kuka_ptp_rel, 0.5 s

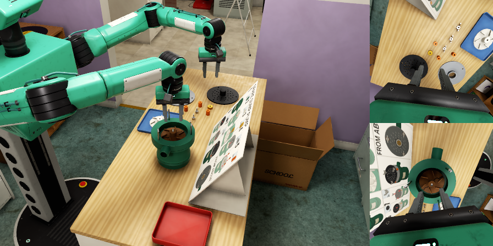R joints 113 -3 -104 71 -63 84 -51, 593 131 199, 0 1 -100, -86 -51 -1, 42. L joints 115 67 -107 90 99 -96 -39, 582 499 181, 0 0 -100, -87 -49 0, 42. Torso joints 605. Base. Camera 1014 -631 873, -34 70 -63, 90 45 1

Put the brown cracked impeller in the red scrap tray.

R: PTP_REL {A1 -1.78, A2 0.73, A3 -1.16, A4 1.73, A5 -1.53, A6 -2.11, A7 0.61}
